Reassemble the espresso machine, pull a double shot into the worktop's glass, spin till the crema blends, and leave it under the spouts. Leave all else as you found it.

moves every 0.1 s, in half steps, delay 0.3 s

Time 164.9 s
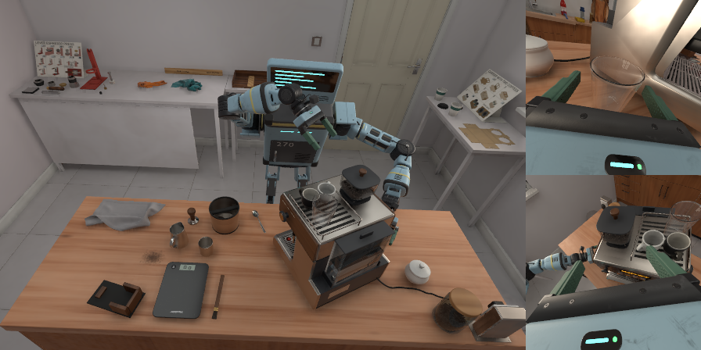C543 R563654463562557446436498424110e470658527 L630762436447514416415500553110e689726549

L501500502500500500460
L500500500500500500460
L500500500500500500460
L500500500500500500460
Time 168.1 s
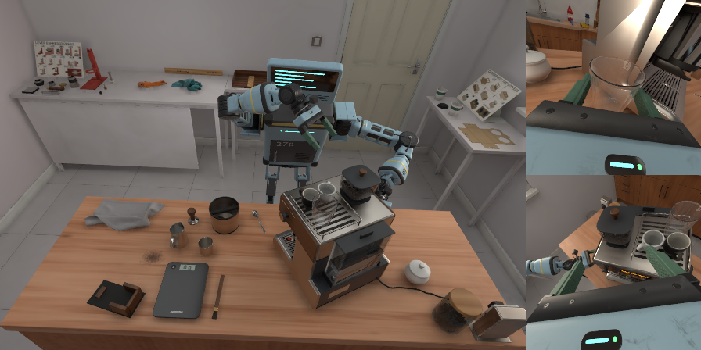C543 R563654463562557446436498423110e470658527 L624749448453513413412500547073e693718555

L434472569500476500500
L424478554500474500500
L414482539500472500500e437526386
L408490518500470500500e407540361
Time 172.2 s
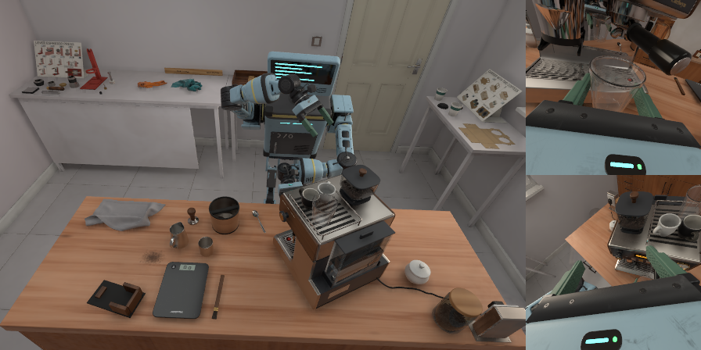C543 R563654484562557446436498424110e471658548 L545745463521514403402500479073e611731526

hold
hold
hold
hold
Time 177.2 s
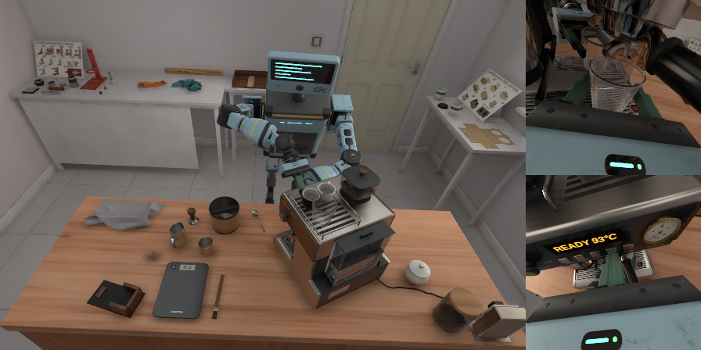C543 R547709451534556425409500459000e468676539 L551745433504514401400500496073e616727526

R503500492
R503500492
R504500491
R504500487
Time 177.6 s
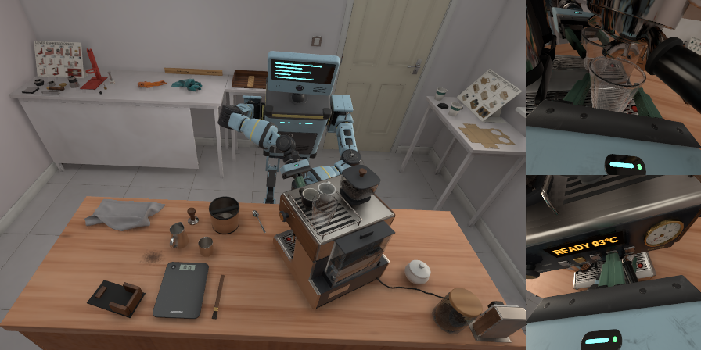C543 R548709449534556425409500459000e470676538 L551745433504514401400500496073e616727526

R499500498
hold
R501502497
hold
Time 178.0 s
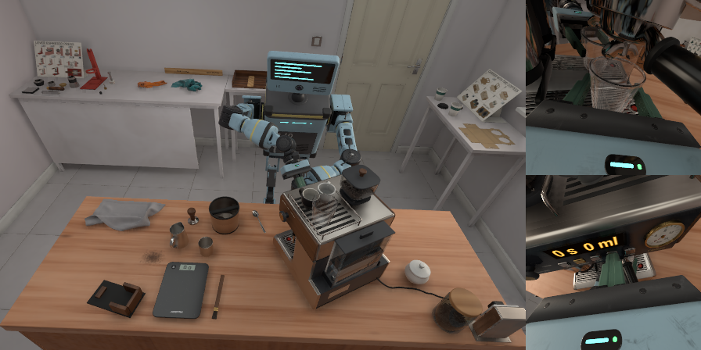C543 R548709449534557425409500459000e470677538 L550745434504514401400500496073e616727526

hold
hold
R490502521
R482502539
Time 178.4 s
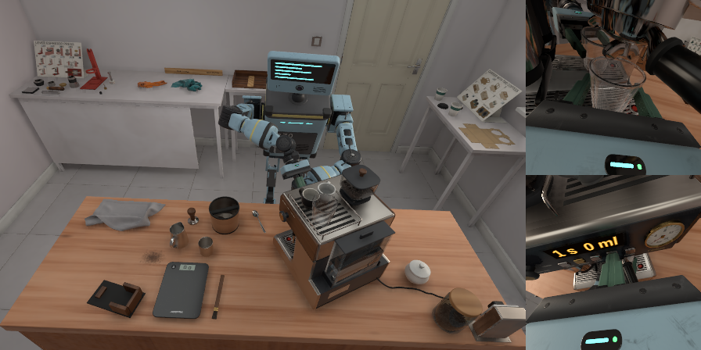C543 R548709449534556425409500459000e470677538 L550745433504514401400500496073e616727526

R485498528
R494500510500498500500
hold
R502502499500500500500
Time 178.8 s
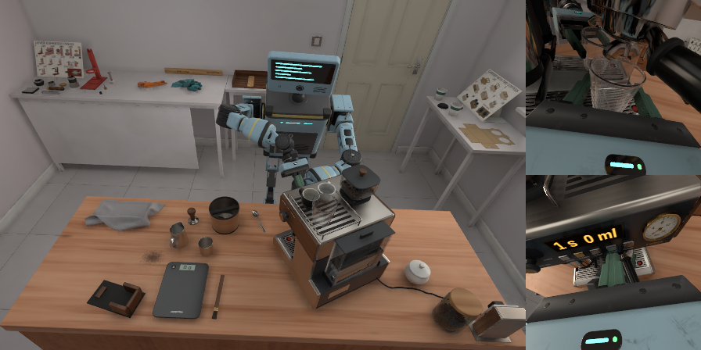C543 R546709453534556424409500459000e466676539 L551745433504514401400500496073e616727526

hold
hold
R496492509
R490484521500498500540
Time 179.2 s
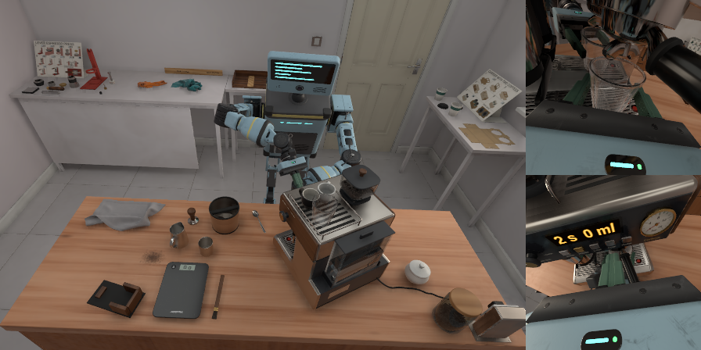C543 R546709454535556425409500458000e465675540 L551745433504514401400500496073e616727526

R480472531500490500540
R469466532500480500540
R445472506500474500540
R424484478500472500540
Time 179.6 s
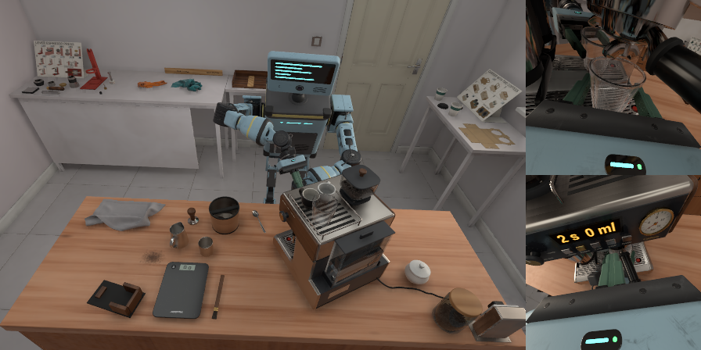C543 R545707456535556425409500458000e463674541 L551745433504514401400500496073e616727526

R412494464499472498540
R410498465499472498540
R418502484500474500538
R430504504500476500500
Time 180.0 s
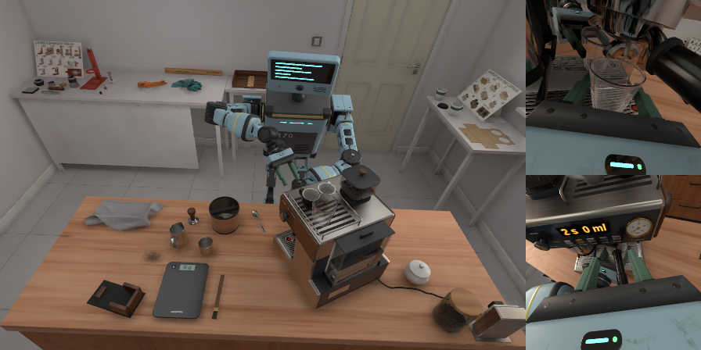C543 R534701458547556432418500443058e450678546 L551745433504514401400500496073e616727526

R454502515500482500500
R475502517500488500500
R490500512
hold
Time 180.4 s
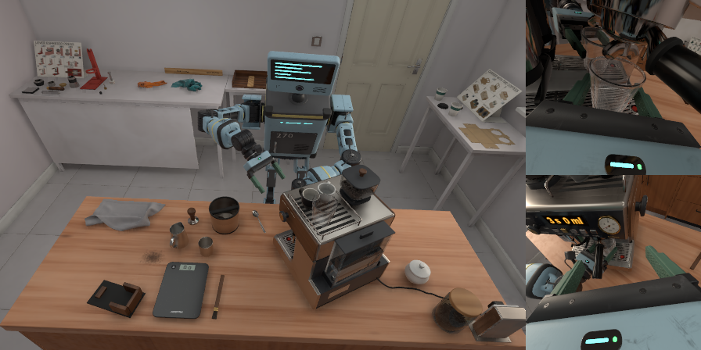C543 R515702455560555442430500428110e441689548 L550745433504514401400500496073e616727526

hold
hold
hold
hold
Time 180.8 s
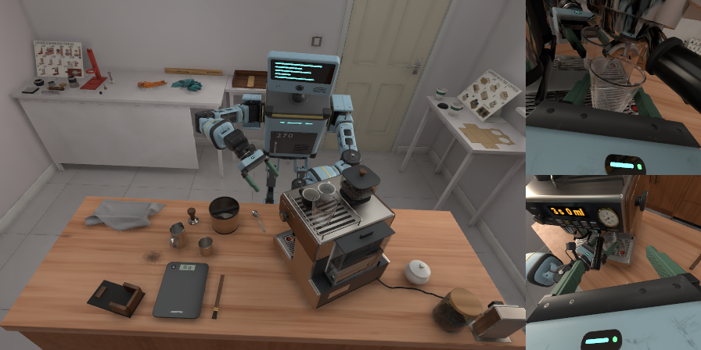C543 R512702457563555445434500425110e438691550 L550745433504514401400500496073e616727526

hold
hold
hold
hold
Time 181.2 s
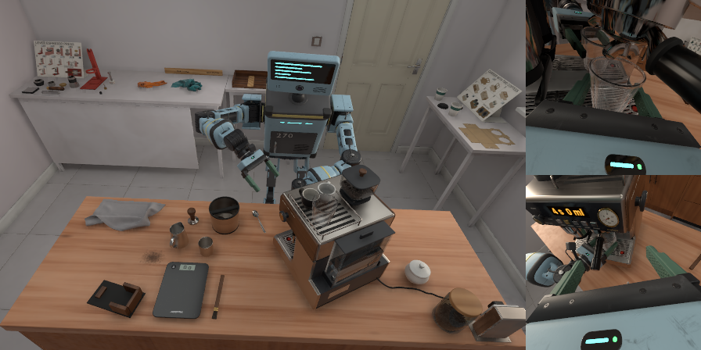C543 R512702457563555445434500425110e438691550 L551745433504514401400500496073e616727526

hold
hold
hold
hold
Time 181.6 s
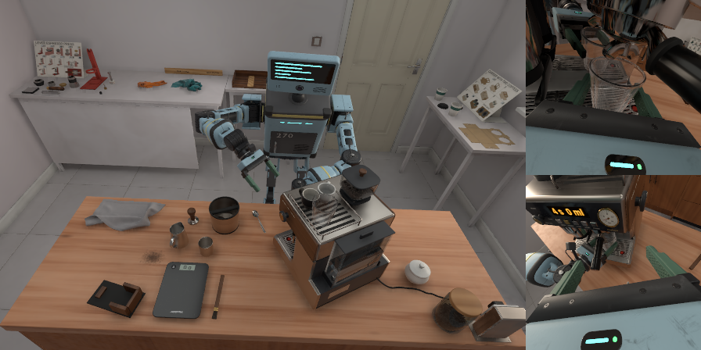C543 R512702457563555445434500425110e438691550 L551745433504514401400500496073e616727526

hold
hold
hold
hold
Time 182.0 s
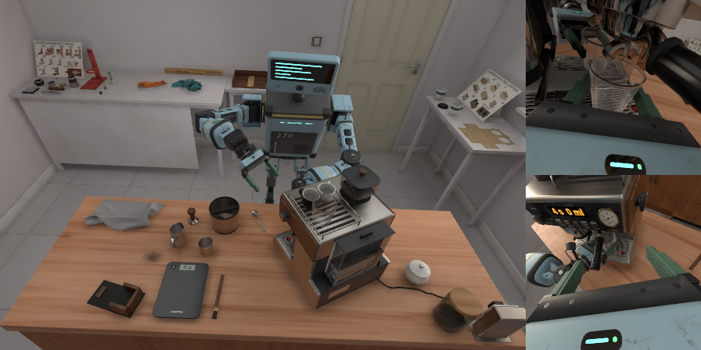C543 R512702457563555445434500425110e438691550 L551745433504514401400500496073e616727526

hold
hold
hold
hold
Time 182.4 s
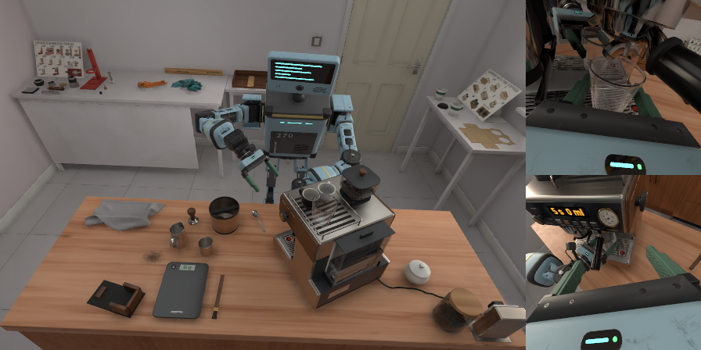C543 R512702457563555445434500425110e438691550 L551745433504514401400500496073e616727526

hold
hold
hold
hold
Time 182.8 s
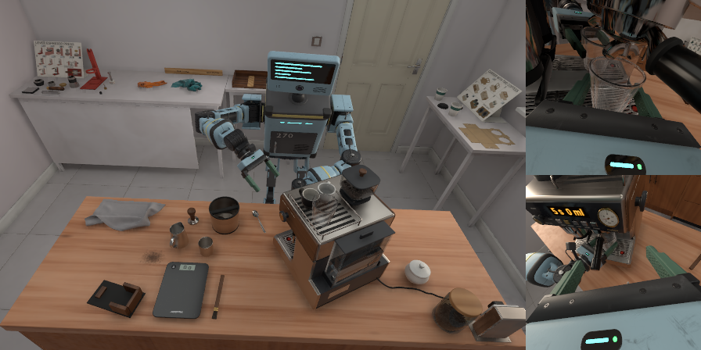C543 R512702457563555445434500425110e438691550 L551745433504514401400500496073e616727526

hold
hold
hold
hold
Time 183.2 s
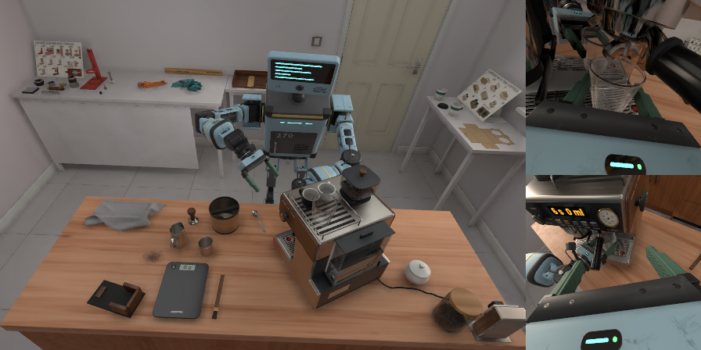C543 R512702457563555445434500425110e438691550 L551745433504514401400500496073e616727526

hold
hold
hold
hold
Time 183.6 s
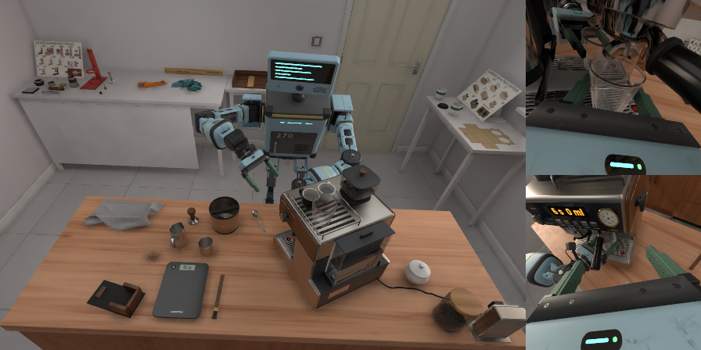C543 R512702457563555445434500425110e438691550 L551745433504514401400500496073e616727526

hold
hold
hold
hold
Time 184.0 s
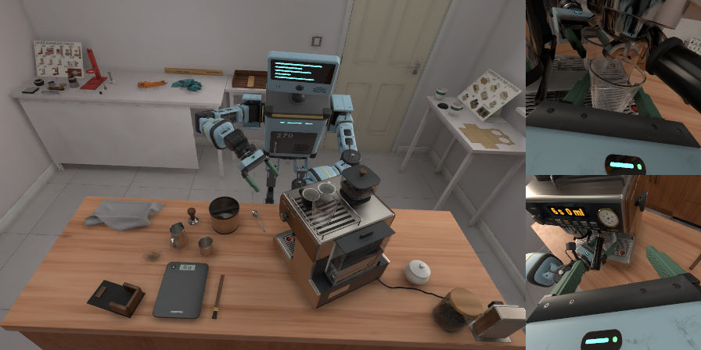C543 R512702457563555445434500425110e438691550 L551745433504514401400500496073e616727526

hold
hold
hold
hold
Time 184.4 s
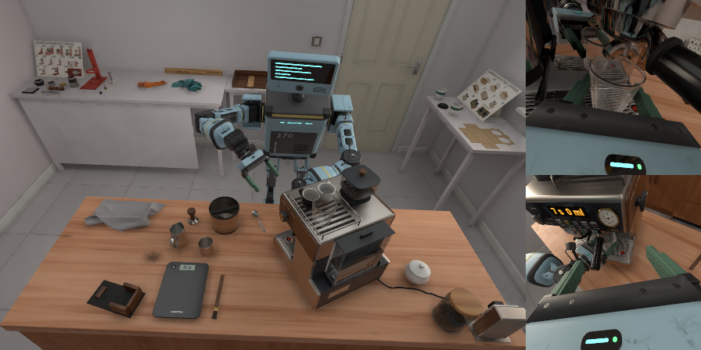C543 R512702457563555445434500425110e438691550 L551745433504514401400500496073e616727526

hold
hold
hold
hold
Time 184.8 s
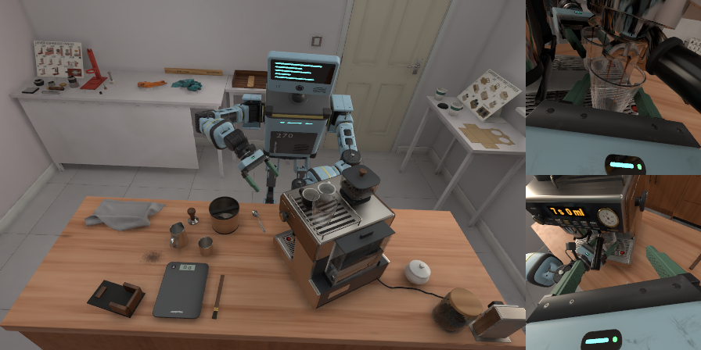C543 R512702457563555445434500425110e438691550 L551745433504514401400500496073e616727526

hold
hold
hold
hold
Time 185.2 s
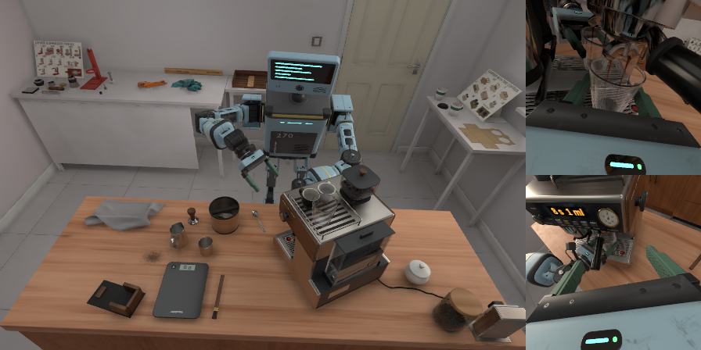C543 R512702457563555445434500425110e438691550 L551745433504514401400500496073e616727526

hold
hold
hold
hold
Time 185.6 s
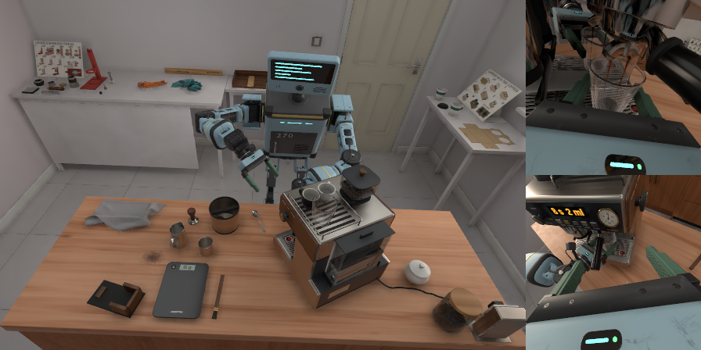C543 R512702457563555445434500425110e438691550 L551745433504514401400500496073e616727526

hold
hold
hold
hold
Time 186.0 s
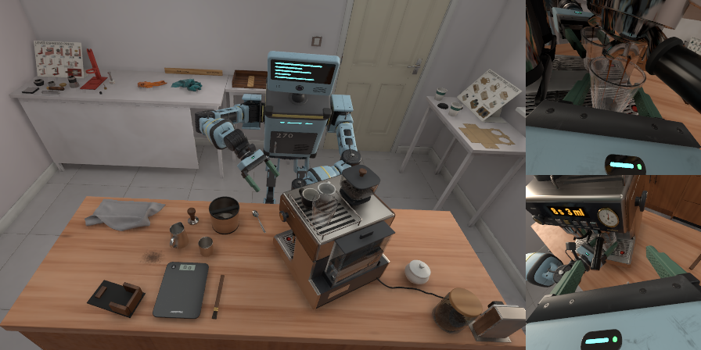C543 R512702457563555445434500425110e438691550 L551745433504514401400500496073e616727526

hold
hold
hold
hold
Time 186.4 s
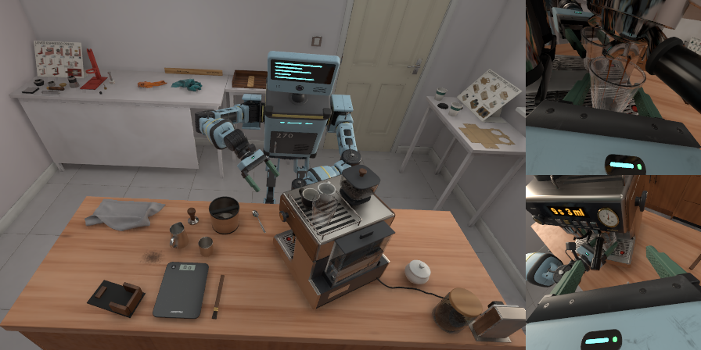C543 R512702457563555445434500425110e438691550 L551745433504514401400500496073e616727526

hold
hold
hold
hold
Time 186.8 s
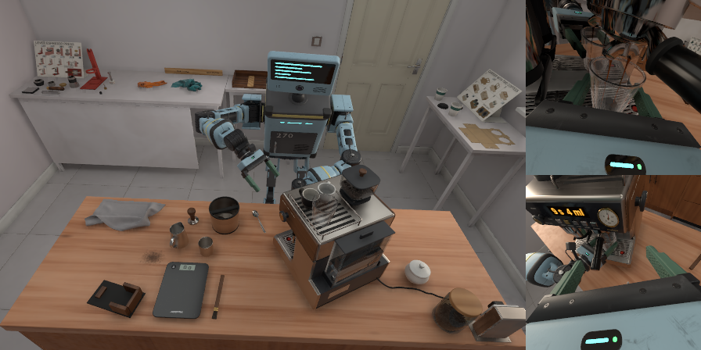C543 R512702457563555445434500425110e438691550 L551745433504514401400500496073e616727526

hold
hold
hold
hold
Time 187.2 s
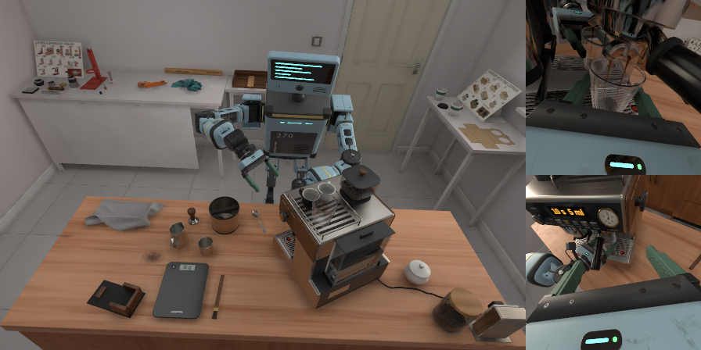C543 R512702457563555445434500425110e438691550 L551745433504514401400500496073e616727526

hold
hold
hold
hold
